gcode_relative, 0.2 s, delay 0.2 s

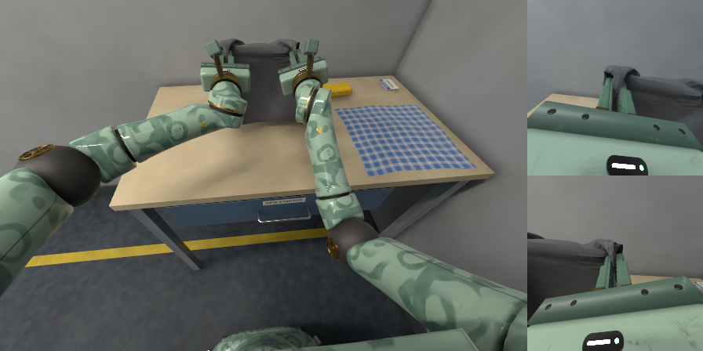R 764 -153 1041, 99 0 10, -3 -96 29, 7. L 765 34 1046, 99 0 11, 1 -100 -9, 10. Base. Head -6 52. Camera 185 -8 1266, 62 -6 -79, -10 -100 0

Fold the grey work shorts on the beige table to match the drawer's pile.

T1 G91 G1 X0.0 Y0.0 Z0.0 A0.0 B0.0 C0.0 S4.8
T2 G91 G1 X0.0 Y0.0 Z0.0 A0.0 B0.0 C0.0 S5.5
